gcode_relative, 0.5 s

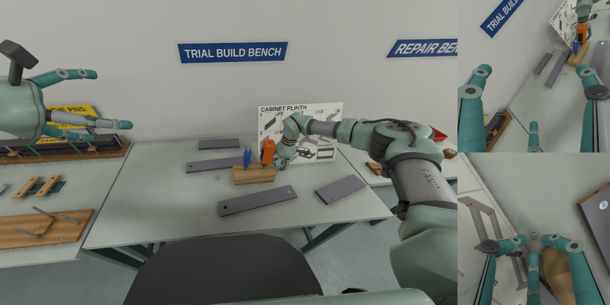R 572 -289 44, 0 0 -100, -58 82 0, 28, tips 0 -22 146, 19 11 147, -20 11 147. L 417 253 445, 72 -44 -54, -54 -84 -3, 142, tips 0 82 147, 71 -41 147, -71 -41 147. Base. Camera 107 -5 620, 70 -5 -71, -7 -100 0

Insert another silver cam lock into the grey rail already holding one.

T1 G91 G1 X0.2 Y-0.2 Z-21.6 A0.0 B0.0 C0.0 S28.5
